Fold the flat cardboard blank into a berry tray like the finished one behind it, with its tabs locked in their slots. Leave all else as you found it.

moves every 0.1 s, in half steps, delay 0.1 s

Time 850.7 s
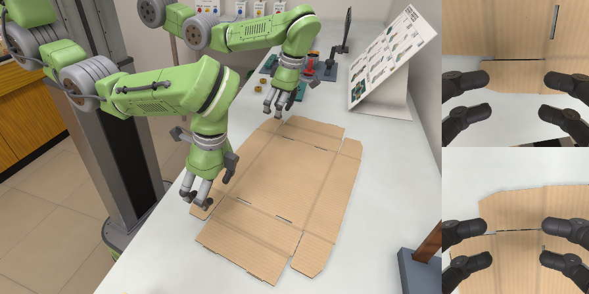C538 R491603344494599512553492585047t519468631i518531631m482531630r482469630e431554377 L541603424486599499447492415048t518532632i518469631m482469631r482531630e483552462

R472496496504500502500t500500499i500501500m500501500r500499500 L492496526500500504500t500500498i500499500m500499500r500501500
R471496494504500502500 L491496527500500504500
R471496494504500502500 L491496527500500504500
R472496496504500502500 L491496524500502504500
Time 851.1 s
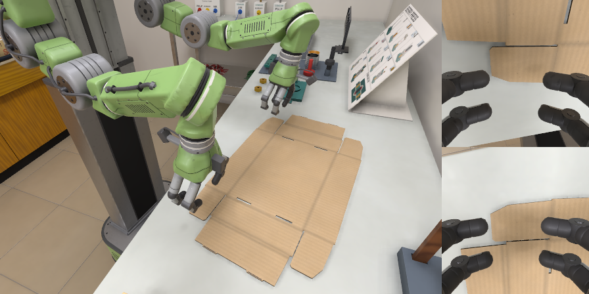C538 R486602343493599516553490584047t519468631i518531630m482531630r482469630e428553377 L540602429483599499447490416047t518532631i518469630m482469630r482531630e482551465

R483496499 L493498516
R493498500501500502500
hold
hold
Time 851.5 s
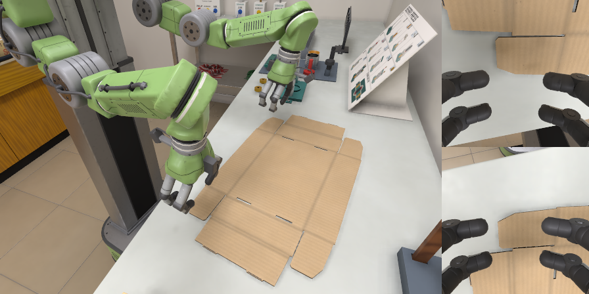C538 R483602343492598517553489584047t519468631i518531630m482532630r482468630e427552377 L539602432482598500447490416047t518532630i518469630m482469631r482531630e481550466

R498536501e498512501 L498534501e500510500
R497568502e498510501 L497566502e498526501
R497568502 L497568502500498500500
R501542502 L500544500
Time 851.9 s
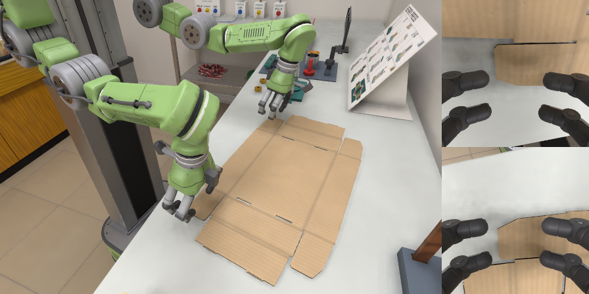C538 R483611343491598518553489584047t519468631i518531630m482532630r482468630e426554378 L538611432481598500447490416047t518532630i518469630m482469631r482531630e481552466

R499526503 L497526499
R500516504 L495516499
R501508506 L492508495
R505504511r500500501 L490506492
